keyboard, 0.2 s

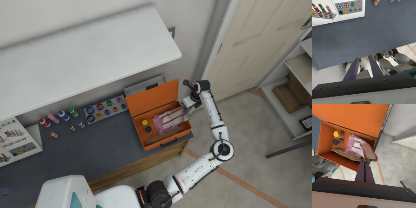R 166 1098 438, -18 98 -9, 82 20 54, 3. L -709 1069 11, 17 98 5, 94 -17 30, 39. Base. Camera 1281, 0 91 40, 100 1 0

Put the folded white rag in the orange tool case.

R> a10 f9 s1 i1 e2 l1 x1
